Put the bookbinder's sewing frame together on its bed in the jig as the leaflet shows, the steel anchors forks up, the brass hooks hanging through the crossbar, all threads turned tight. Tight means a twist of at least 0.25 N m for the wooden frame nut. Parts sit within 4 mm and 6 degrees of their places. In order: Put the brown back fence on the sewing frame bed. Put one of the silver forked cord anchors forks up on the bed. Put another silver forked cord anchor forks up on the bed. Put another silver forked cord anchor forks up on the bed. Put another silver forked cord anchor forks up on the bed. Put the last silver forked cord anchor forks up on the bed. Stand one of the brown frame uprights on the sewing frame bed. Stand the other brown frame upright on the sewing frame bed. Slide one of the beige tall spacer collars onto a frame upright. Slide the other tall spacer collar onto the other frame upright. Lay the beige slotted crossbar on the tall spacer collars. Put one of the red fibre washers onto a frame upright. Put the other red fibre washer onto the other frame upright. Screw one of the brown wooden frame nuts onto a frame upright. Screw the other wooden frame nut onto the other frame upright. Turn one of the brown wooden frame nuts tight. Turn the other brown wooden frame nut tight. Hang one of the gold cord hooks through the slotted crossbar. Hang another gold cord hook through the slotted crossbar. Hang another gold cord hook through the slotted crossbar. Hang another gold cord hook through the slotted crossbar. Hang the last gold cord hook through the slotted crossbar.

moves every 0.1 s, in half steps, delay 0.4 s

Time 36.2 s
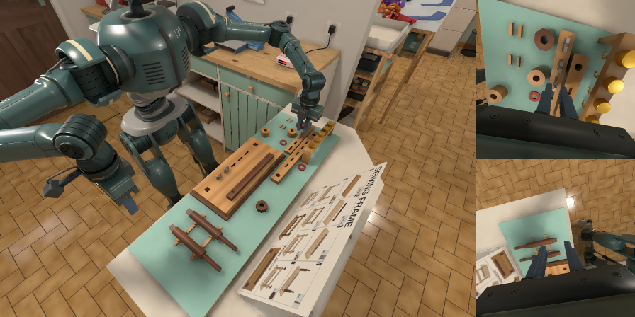C548 R433620322501600499422501563034e359578330 L561662433500600499577500436015e539592504

hold
hold
L500498500499500498485
hold
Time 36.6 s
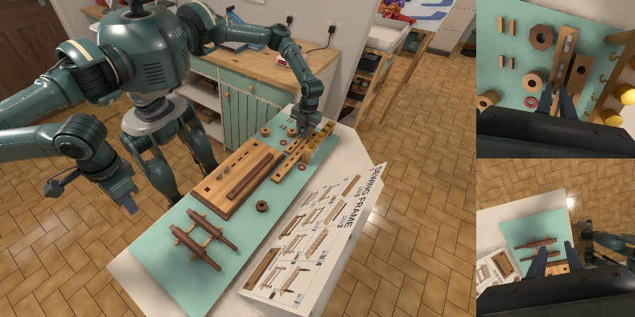C548 R433620322501600499422501563034e359578330 L561669433499600500577500436015e539595503

hold
L500500500
L500498500
L500488500
L500476500
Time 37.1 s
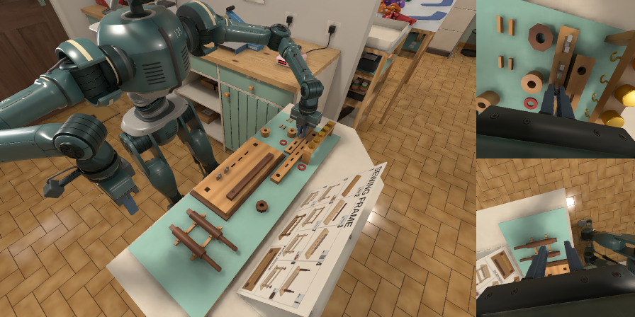C548 R433620322501600499422501563034e359578330 L561669433500600499577499436006e539595503

L499458498e504476502
L493448495e504474502
L477454488
L458470477
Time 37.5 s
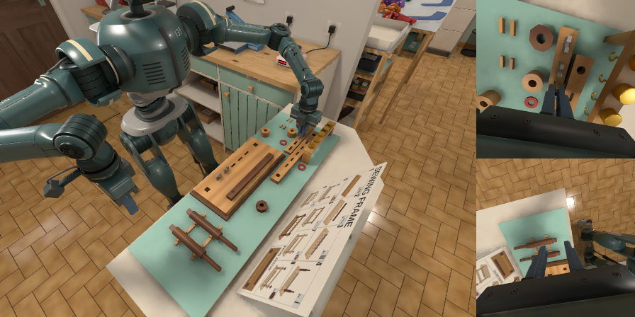C548 R433620322501600499422501563034e359578330 L561668433500600499577499436005e539595503

L437486463
L420496454
L414500451
L413498449
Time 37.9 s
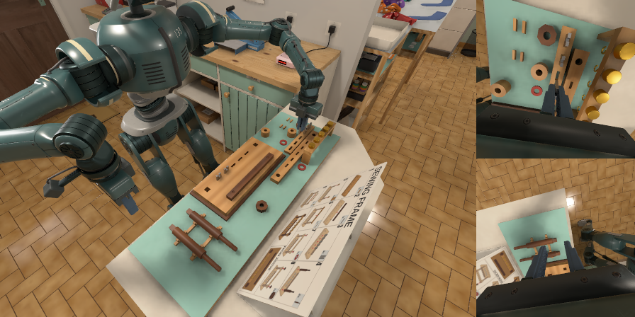C548 R433620322501600499422501563034e359578330 L558658431500600499577499436005e539590504

L413498449e503504446
L413500449e501502440
L410500449
L411498451
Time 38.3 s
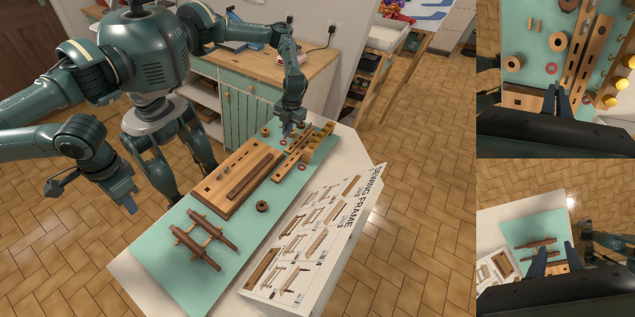C548 R433620322501600499422501563034e359578330 L540657421500600499577499436005e540592498

L413498449
L413500449
L413500449
L417500451
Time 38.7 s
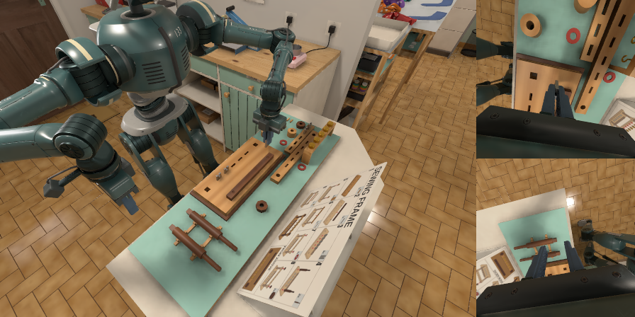C548 R433620322501600499422501563034e359578330 L520656410500600499577500436005e540593485

L429502460e475502430
L444508468
L468518479
L487526493
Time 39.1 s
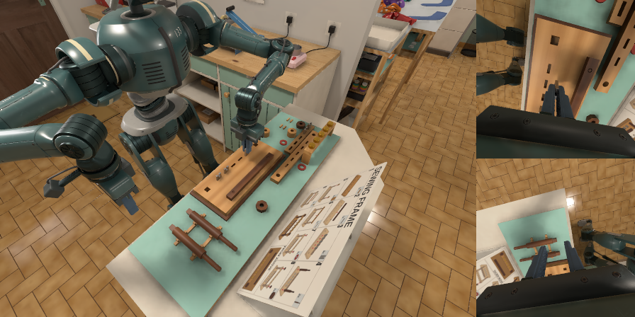C548 R433620322501600499422501563034e359578330 L501656399499600499577500436005e537596468

L497516500
L500504500
hold
hold
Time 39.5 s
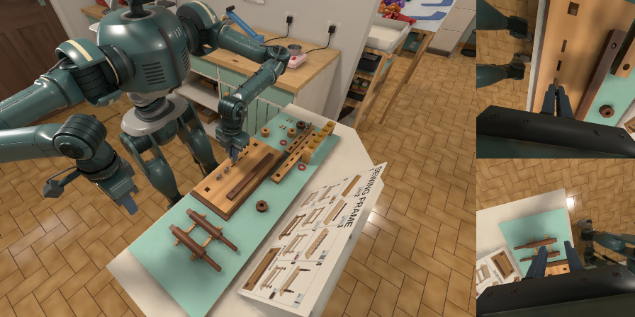C548 R433620322501600499422501563034e359578330 L491659393499600499577500437005e532598457

L500506500
L499512498
L499514498
L500512500
L500512500
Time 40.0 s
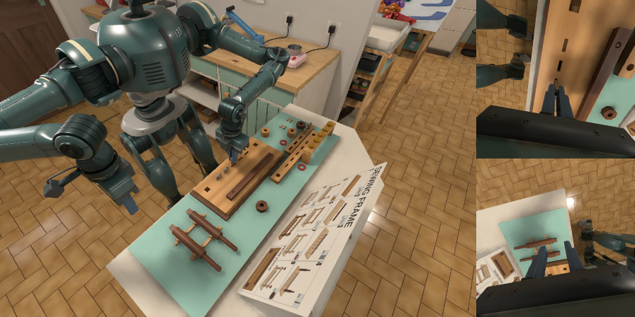C548 R433620322501600499422501563034e359578330 L490660393499600499577500436005e532599457

L500512500
L500512500
L500510500
L500506500
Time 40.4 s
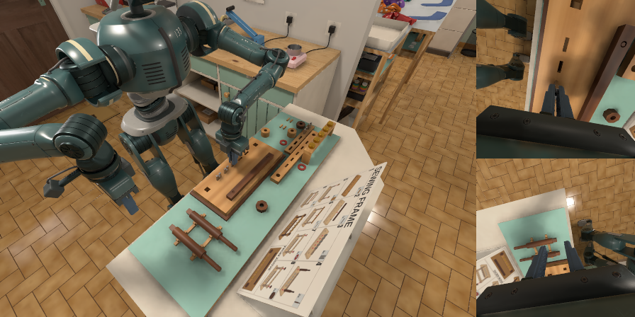C548 R433620322501600499422501563034e359578330 L490663393499600499577500436005e531600457

hold
hold
L500504500500500500513
hold
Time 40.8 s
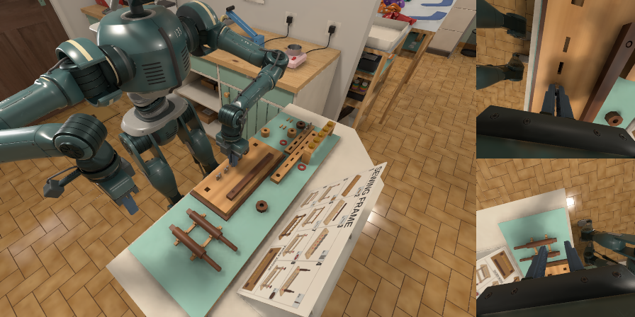C548 R433620322501600499422501563034e359578330 L490666393499600499577500436005e531601457

hold
hold
L500492500
L500480500
L504464502500500500504
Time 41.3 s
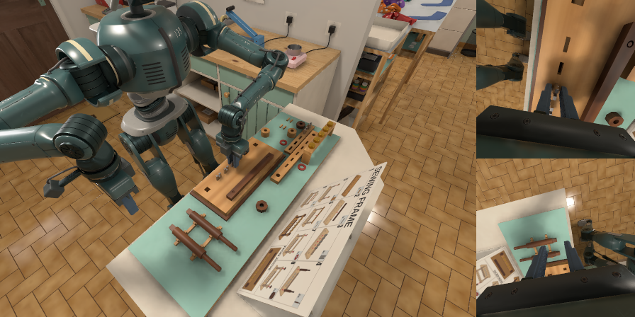C548 R433620322501600499422501563034e359578330 L490666393499600499577500436018e531602457

L511450507
L529456517
L553478534
L573494546
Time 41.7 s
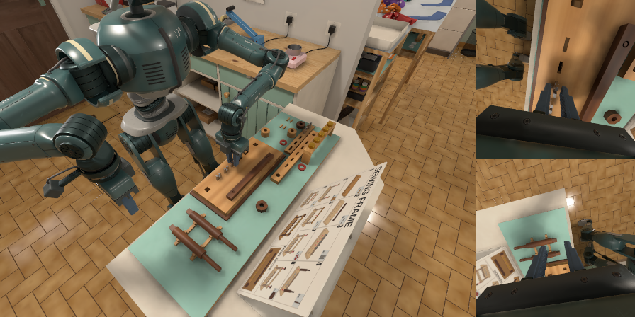C548 R433620322501600499422501563034e359578330 L490663393499600499577500436020e531601457

L584500553
L589502557e521484581
L589502557
L589502557
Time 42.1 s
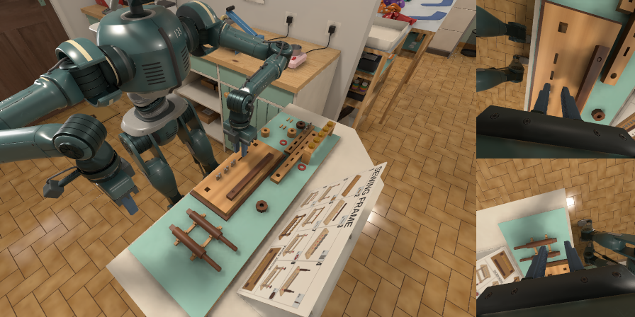C548 R433620322501600499422501563034e359578330 L499656399499600499577500436022e535596463

L589502557
L588502555
L589502557
L589502557
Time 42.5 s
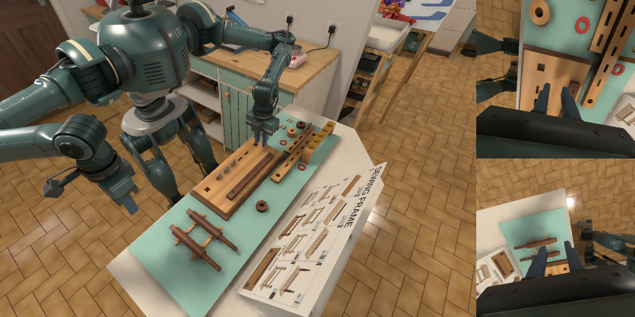C548 R433620322501600499422501563034e359578330 L519656411499600499577500436022e540593481

L589502557e495488548
L589502557e494488541
L589500557e495490532
L580504551
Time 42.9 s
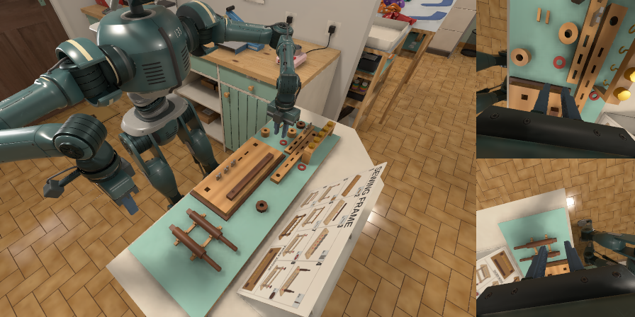C548 R433620322501600499422501563034e359578330 L539657423500600499577500436022e540592497

L568508543
L548516531
L525526516
L508524504
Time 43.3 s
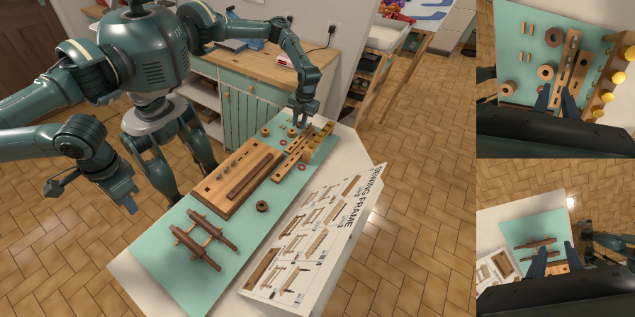C548 R433620322501600499422501563034e359578330 L559657436500600499577500436022e539590507

L502512499
hold
hold
L498516501501500502500
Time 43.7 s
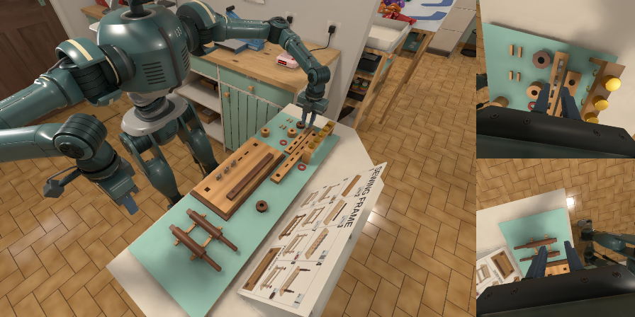C548 R433620322501600499422501563034e359578330 L568661441500600499577500436022e538591509

L498530501501498502500
L500534500
L500528500500500500500
L498518501
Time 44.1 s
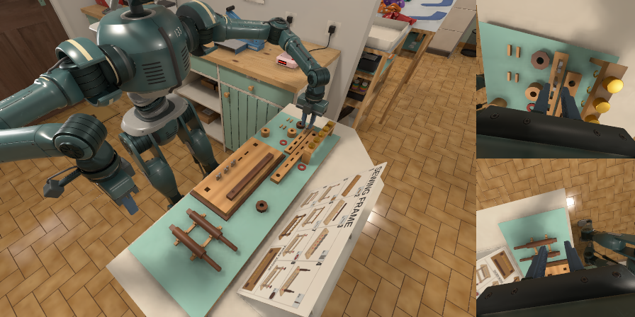C548 R433620322501600499422501563034e359578330 L568662441500600499577499436022e538591509

L500506500
hold
L500498500500500500478
hold
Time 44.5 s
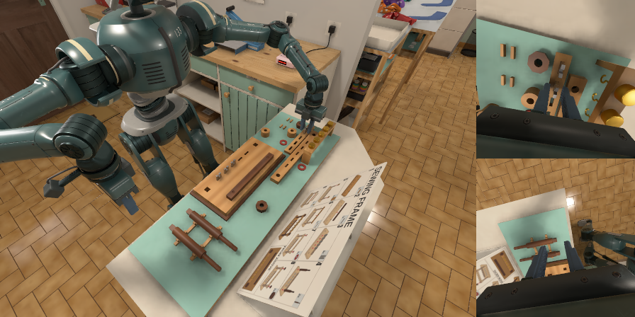C548 R433620322501600499422501563034e359578330 L568669441499600500577501437022e538594508

hold
hold
hold
hold
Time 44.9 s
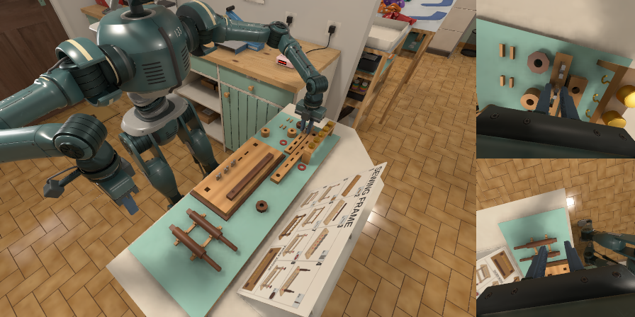C548 R433620322501600499422501563034e359578330 L567669441499600500577500437013e538594507

hold
L500490500
L500476500
L500456500
L495446497
L479454486e503476503
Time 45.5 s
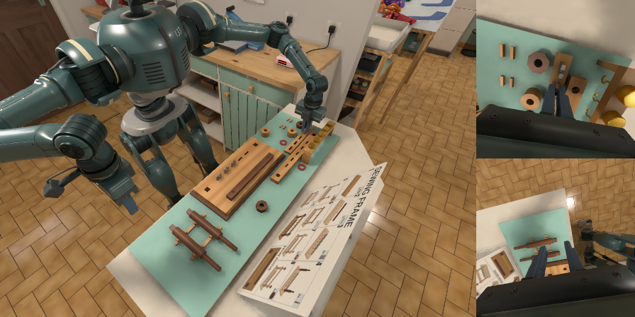C548 R433620322501600499422501563034e359578330 L568669441499600500577500437005e538594507

L457472475
L437486463
L421496453
L413500449
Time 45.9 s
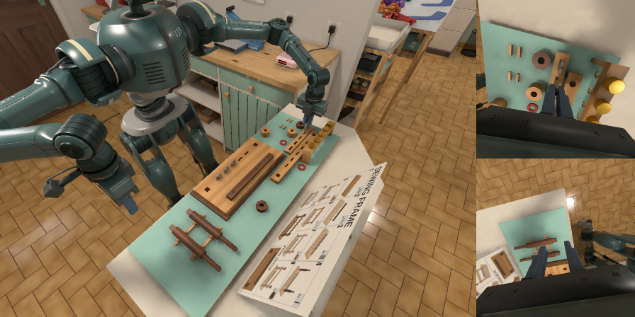C548 R433620322501600499422501563034e359578330 L567661441500600500578500437005e538591509

L413500449
L413498449
L410498449
L413500449e505504445
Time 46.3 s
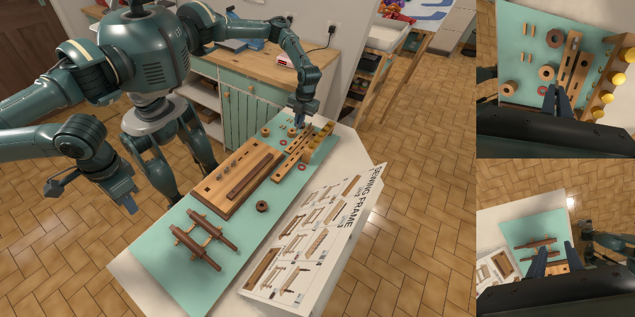C548 R433620322501600499422501563034e359578330 L554657433500600500577500437005e539590506

L412500448
L413498449
L413498449499502498500
L413500449
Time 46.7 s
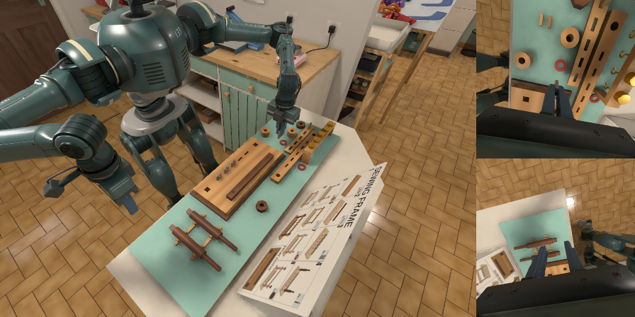C548 R433620322501600499422501563034e359578330 L534656422499600500578500437005e540592497

L417500451
L429504460
L445510467
L467518481e489510470
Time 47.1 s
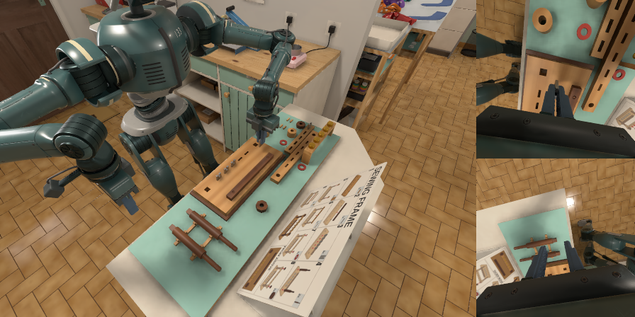C548 R433620322501600499422501563034e359578330 L514656411500600500577500436005e540594482

L487524493e494504487
L497516500e499502498
L499504498e499502498
hold
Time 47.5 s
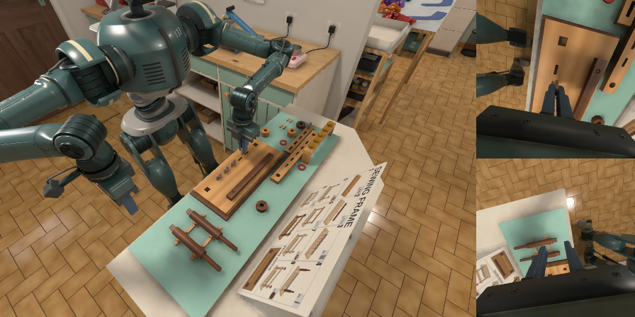C548 R433620322501600499422501563034e359578330 L499657402500600500577500436005e536597467

hold
L501506502
L501512502
L502514499
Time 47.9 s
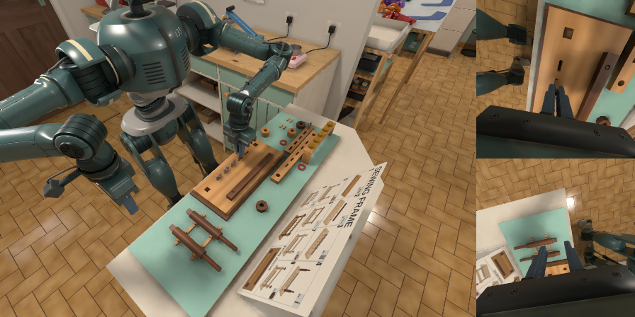C548 R433620322501600499422501563034e359578330 L497660401499600499577500436005e536598466

L500512500
L500514500500498500500
L500512500
L500510500
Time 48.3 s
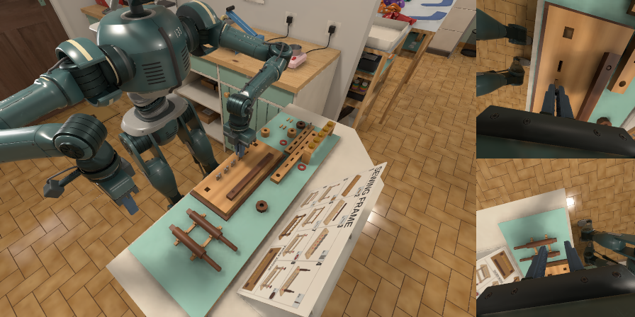C548 R433620322501600499422501563034e359578330 L497662401499600499577500436005e535599466

L500510500
hold
hold
L500504500500500500513
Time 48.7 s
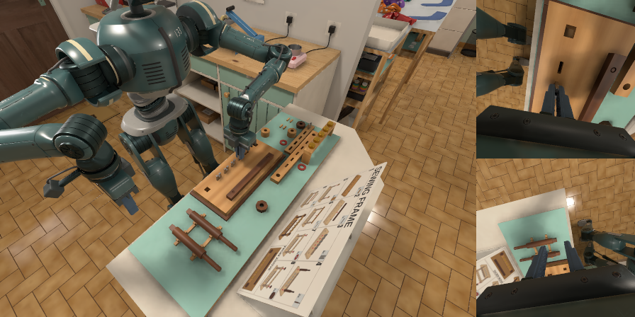C548 R433620322501600499422501563034e359578330 L497665401499600500578500437005e535600466

hold
L500502500
hold
L500496500
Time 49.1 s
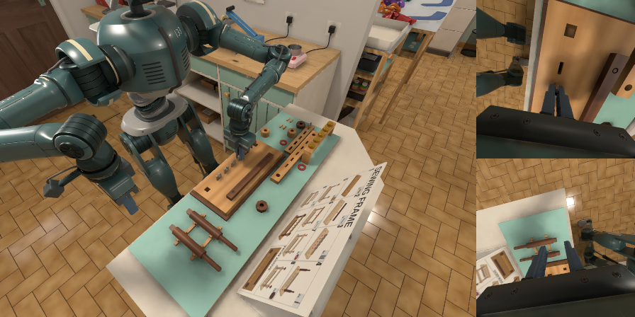C548 R433620322501600499422501563034e359578330 L497665401499600499578500437005e535601466

L500486500
L503474500500500500504
L508458504
L517450512
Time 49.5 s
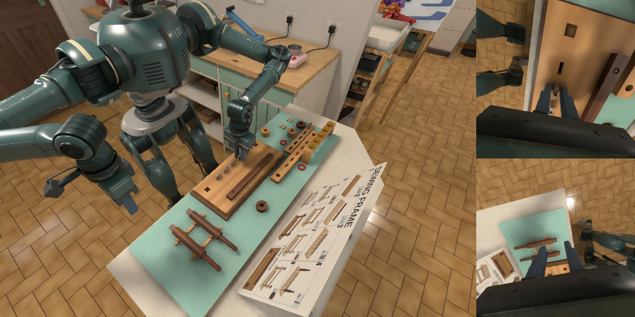C548 R433620322501600499422501563034e359578330 L497666401499600499578500437018e535601466

L543466527
L564488541
L579498550
L587500553
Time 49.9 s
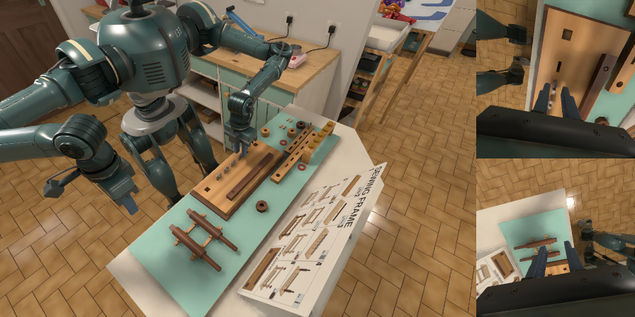C548 R433620322501600499422501563034e359578330 L498659402499600499577500437022e536598466

L589502557
L588504558e503484574
L590502558e500482570
L588502555e496488562
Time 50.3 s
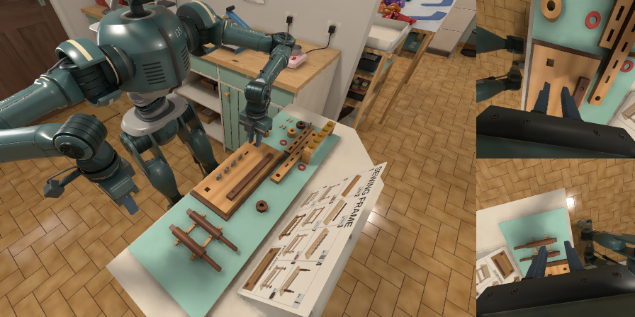C548 R433620322501600499422501563034e359578330 L513656411499600499577500437022e539595479

L589502557e494490556
L588500555
L588500555500500500500
L589502557
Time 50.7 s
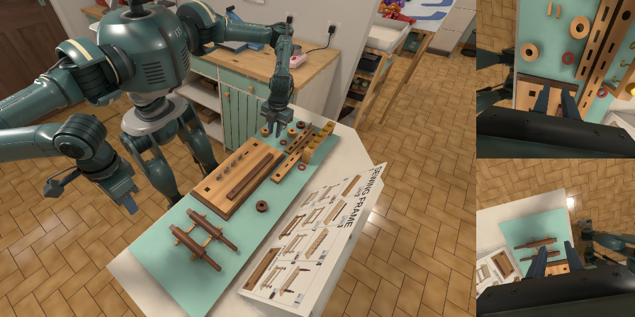C548 R433620322501600499422501563034e359578330 L533656423499600499577500437022e540591496

L589502557
L584502553
L573506546
L559514538
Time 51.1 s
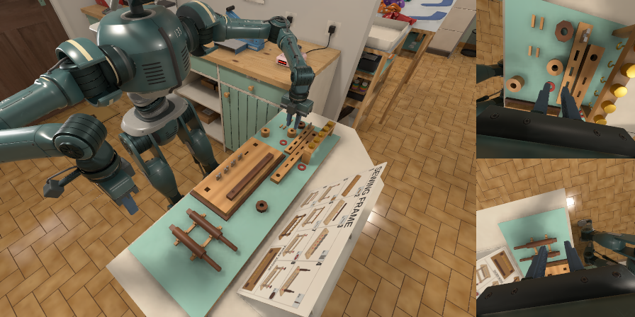C548 R433620322501600499422501563034e359578330 L553657436499600499577500437022e539590508

L535522521
L513526507e502504493
L504518502e502496496
Le500498500
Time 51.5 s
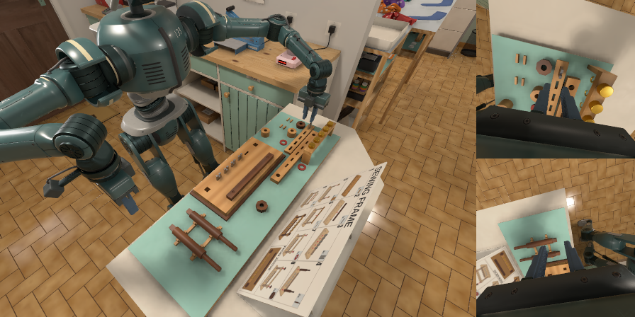C548 R433620322501600499422501563034e359578330 L571658447499600499577500437022e537589513

hold
hold
L500516500
L498530501
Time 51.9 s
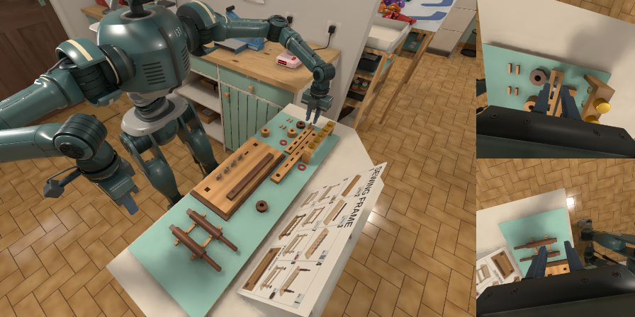C548 R433620322501600499422501563034e359578330 L574662449500600499577500437022e537590512

L498534501
L500528500
L502516499
L500506500
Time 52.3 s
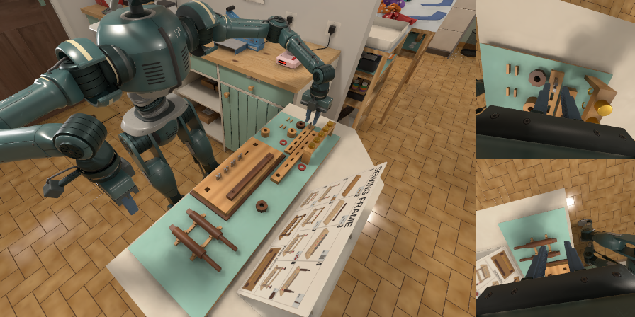C548 R433620322501600499422501563034e359578330 L574665449500600499577500437022e537591512

hold
L500500500500500500478
hold
hold
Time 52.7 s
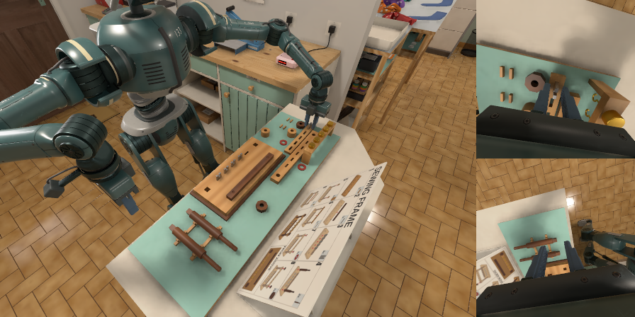C548 R433620322501600499422501563034e359578330 L574669449500600499577500437022e537593511

hold
hold
hold
L500498500
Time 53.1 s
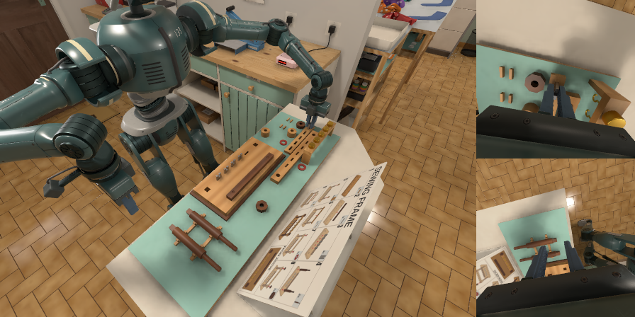C548 R433620322501600499422501563034e359578330 L574670449500600499577500437006e537593511

L500488500
L500474500
L497458500
L493448498
L478454489
L459470474
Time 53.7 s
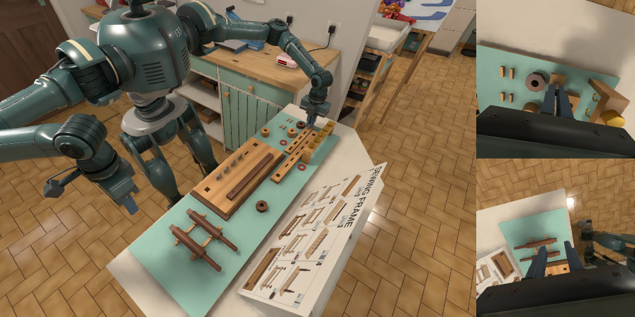C548 R433620322501600499422501563034e359578330 L574669449500600499577500437005e537593511

L439486462
L421496453e506496482
L413500449
L413498449
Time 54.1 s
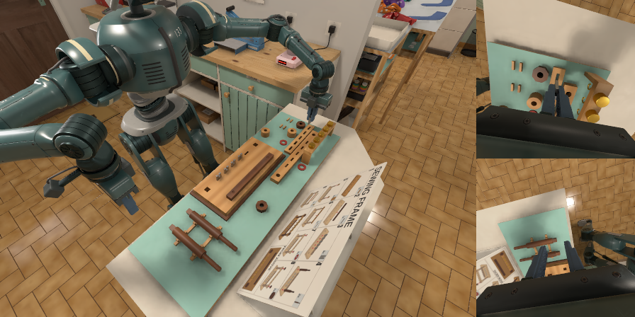C548 R433620322501600499422501563034e359578330 L572659448500600499577499437005e537590514

L411500451
L413500449
L412500448
L413498449e507506445
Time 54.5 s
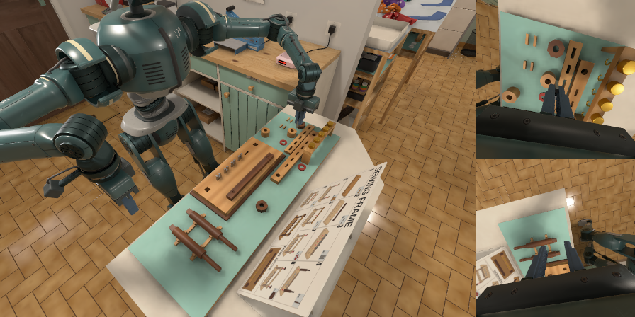C548 R433620322501600499422501563034e359578330 L556657438500600500577500437005e538589511

L413498449e506504441
L413500449
L412500448
L417500451
